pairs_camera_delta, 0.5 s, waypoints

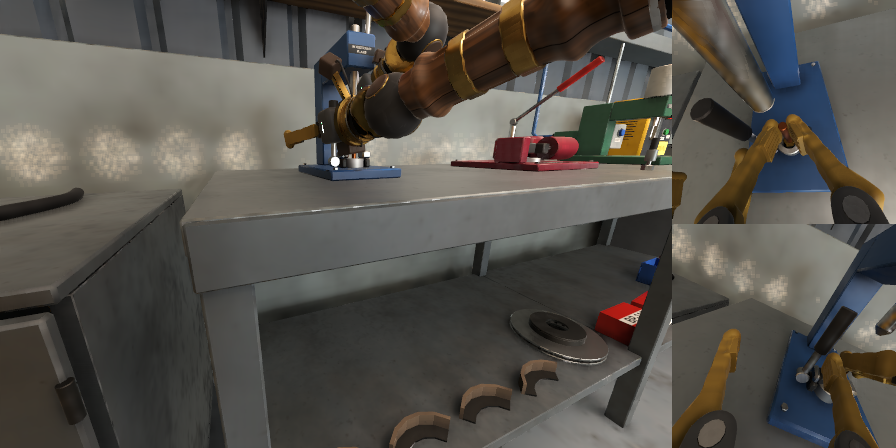R -33 -168 488, -49 -13 86, 85 -27 45, 100. L 44 -197 552, -38 38 84, 88 -13 46, 8. Camera 54, -1 -96 -27

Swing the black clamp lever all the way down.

R: position x=+7 y=-2 z=+11 rotation rx=+0.1 ry=-0.1 rz=-0.1 | L: position x=+0 y=+0 z=+0 grip=-8
